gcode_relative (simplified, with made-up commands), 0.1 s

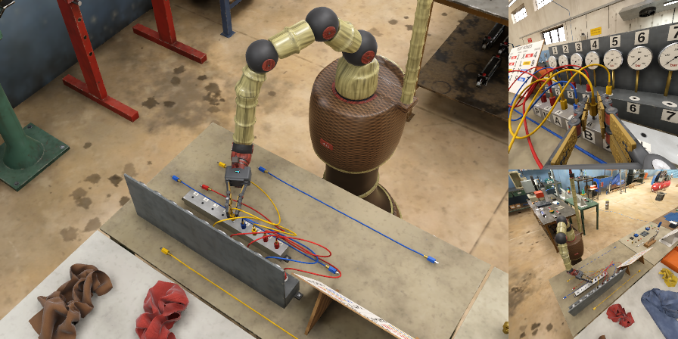R 703 -21 84, 80 59 -10, 59 -80 -2, 17. Base. Camera 1509 977 1792, -44 -48 -76, -69 72 -6

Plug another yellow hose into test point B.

G91 G1 X-1.0 Y0.2 Z-2.9 A0.0 B0.0 C0.0 S0.0
